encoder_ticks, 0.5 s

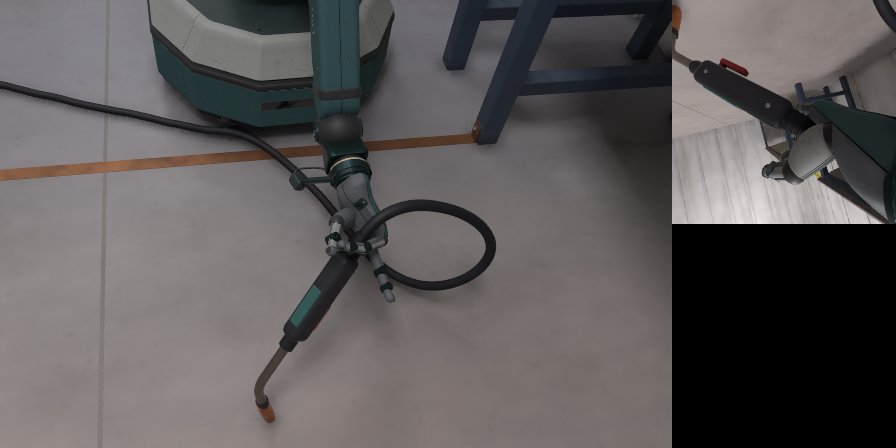R joints -1 59 91 -53 -124, 814 -28 338, 84 -49 25, 54 66 -52, 48, tips 16 14 125, 25 135 106, 5 20 114. Torso joints 21. Base. Camera 1254 -224 1102, -54 20 -81, 22 97 10
2041,2719,3082,1443,632,48,16,14,125,25,135,106,5,20,114,21,0,0,2048

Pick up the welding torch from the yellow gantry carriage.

1998,2742,2986,1613,527,47,15,15,125,25,135,106,5,20,115,21,0,0,2048
